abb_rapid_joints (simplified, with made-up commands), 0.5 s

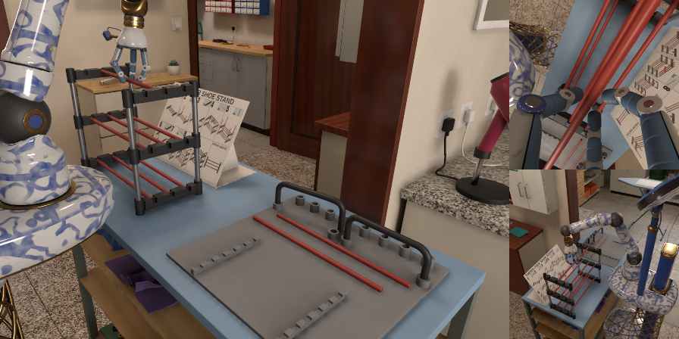R joints -18 21 19 86 -1 81 37, 418 255 1140, -16 1 -99, 99 -1 -16, 26, tips 0 -23 146, 16 10 146, -18 11 146. Torso joints 580. Base. Camera -97 -881 1366, 61 68 -40, 75 -66 2
MoveAbsJ [-18.3,21.0,18.9,86.0,-1.1,81.1,37.4], v10, fine, tool0;
g_MoveTo 26.5;
Set_thumb [0.0,-23.5,146.4];
Set_index [16.3,9.9,145.6];
Set_middle [-18.1,10.9,145.9];
Set_torso [580.1];
Set_base [0.0,0.0,0.0];

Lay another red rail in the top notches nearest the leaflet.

MoveAbsJ [-18.6,18.4,19.2,83.4,-0.3,86.0,38.1], v80, fine, tool0;
g_MoveTo 27.8;
Set_thumb [0.0,-22.3,146.2];
Set_index [18.6,11.4,146.2];
Set_middle [-19.5,11.3,146.3];
